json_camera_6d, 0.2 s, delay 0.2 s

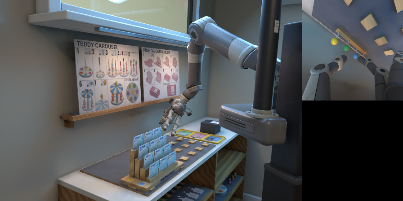R 72 135 1500, -62 76 18, 14 34 -93, 31, tips 0 -28 176, 30 122 159, 0 26 178, -30 125 157. Base. Camera 478, 3 -99 -14
{"arm": {"position": [0.072, 0.135, 1.500], "rotation": [0.769, 0.553, 0.319, 0.143, 0.339, -0.930], "gripper": 0.031, "thumb": [0.000, -0.028, 0.176], "index": [0.030, 0.122, 0.159], "middle": [0.000, 0.026, 0.178], "ring": [-0.030, 0.125, 0.157]}, "base": [0.000, 0.000, 0.000]}

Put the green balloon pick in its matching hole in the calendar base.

{"arm": {"position": [0.069, 0.150, 1.534], "rotation": [0.716, 0.490, 0.498, 0.324, 0.398, -0.858], "gripper": 0.031, "thumb": [0.000, -0.028, 0.176], "index": [0.030, 0.126, 0.156], "middle": [0.000, 0.026, 0.178], "ring": [-0.030, 0.125, 0.157]}, "base": [0.000, 0.000, 0.000]}
